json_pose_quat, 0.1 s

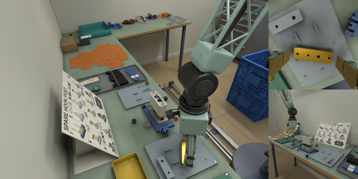R 710 -105 39, -3 3 -100, -55 -84 0, 128. Base. Camera 998 182 647, -23 -76 -61, -93 35 -8
{"arm": {"position": [0.710, -0.105, 0.039], "rotation": [0.008, -0.958, 0.285, 0.019], "gripper": 0.128}, "base": [0.000, 0.000, 0.000]}

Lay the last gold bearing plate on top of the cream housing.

{"arm": {"position": [0.710, -0.105, 0.030], "rotation": [0.008, -0.958, 0.285, 0.018]}}
